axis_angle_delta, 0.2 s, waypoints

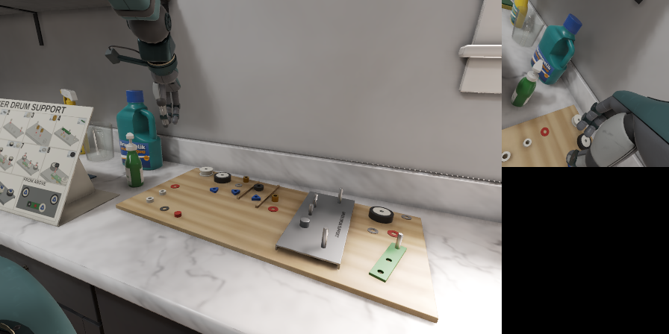R 530 342 239, 0 -1 -100, 82 57 0, 31, tips 15 24 125, 23 70 126, 7 70 125. Base. Camera 103 -232 362, 76 55 -34, 60 -80 3

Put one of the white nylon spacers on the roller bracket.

position: 0.1 3.1 -4.7; rotation: 0.22 -0.02 0.98 2.3; gripper: 3.1; thumb: 0.0 0.0 0.0; index: 0.0 0.0 0.0; middle: 0.0 0.0 0.0
base: 0.0 0.0 0.0
